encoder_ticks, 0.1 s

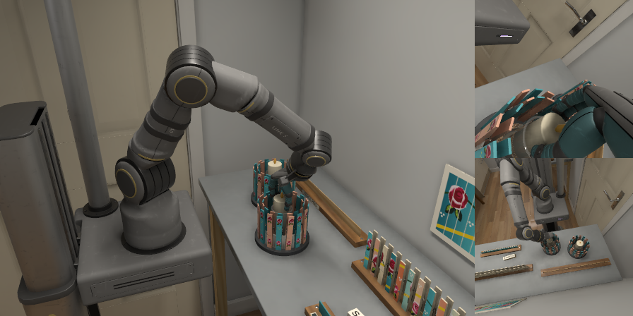R joints 55 26 44 114 19 63 -122, 383 3 117, 0 0 -100, -18 98 0, 36, tips 13 13 104, 17 62 106, 3 63 105. Torso joints 586. Base. Camera 38 -751 634, 27 86 -43, 95 -30 -2
2671,2342,2553,3342,2260,2767,658,36,13,13,104,17,62,106,3,63,105,586,0,0,2048

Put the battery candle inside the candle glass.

2672,2342,2553,3342,2260,2766,658,22,14,18,104,17,59,106,3,61,104,586,0,0,2048
